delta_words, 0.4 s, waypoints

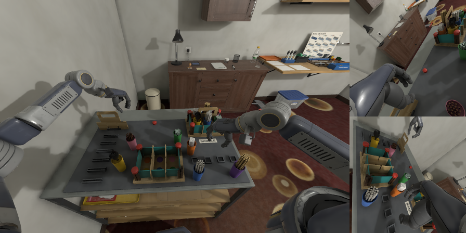R 181 437 326, 0 100 0, -74 0 67, 42, tips 15 18 124, 24 75 125, 6 76 125, -10 40 66, -21 40 59. L -268 410 519, 4 100 0, -49 2 -87, 22, tips 15 -28 124, 24 -66 126, 7 -66 125, -10 -40 66, -21 -39 60. Base. Camera 647, 0 67 74, 100 0 0

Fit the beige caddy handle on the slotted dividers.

R right 0 open 1t500500500i500500500m500500500r500500500l500500500 L left 109 down 10 away 44 ccw 25 tipleft 2 open 1t500500500i500500500m500500500r500500500l501500499
